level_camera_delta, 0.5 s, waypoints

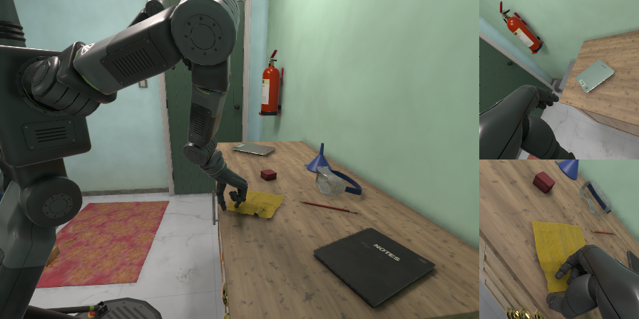R -22 363 630, -5 100 -2, 89 5 45, 15, tips 15 25 124, 15 67 126, 6 43 75, -10 40 66, -22 39 59. L -236 -54 1042, 0 100 0, -55 0 -84, 96, tips 15 12 123, 21 -106 124, 4 -106 125, -13 -107 122, -28 -104 102. Camera 1274, 0 32 95, 100 -2 0

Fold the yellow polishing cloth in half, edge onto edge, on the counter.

R466509487511500477501t500500500i500501499m500500499r500500499l501500501 L499500500
